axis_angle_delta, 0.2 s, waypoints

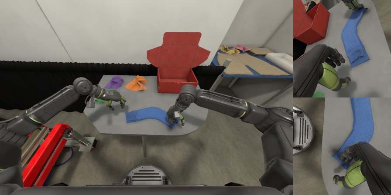R 371 -181 839, -29 -45 -85, 46 71 -53, 42, tips 14 18 124, 21 75 125, 4 75 125, -13 74 122, -28 76 109. L 452 177 879, 0 0 -100, -37 93 0, 40, tips 15 -19 124, 21 -75 125, 4 -74 125, -13 -75 122, -28 -77 109. Base. Head 0 48. Camera 102 0 1360, 67 0 -74, 0 -100 0

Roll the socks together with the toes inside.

right position: 1.2 1.0 0.3; rotation: 0.84 -0.54 0.00 14.3; gripper: 3.6; thumb: 0.1 0.6 0.0; index: 0.0 -0.4 0.0; middle: 0.0 -0.2 0.0; ring: 0.0 -0.4 0.0; little: 0.0 -0.4 0.0
left position: 0.0 0.0 0.0; rotation: -0.92 0.39 -0.01 0.4; gripper: 4.0; thumb: 0.0 0.0 0.0; index: 0.0 0.0 0.0; middle: 0.0 0.0 0.0; little: 0.0 -0.1 0.0
base: 0.1 0.0 0.0
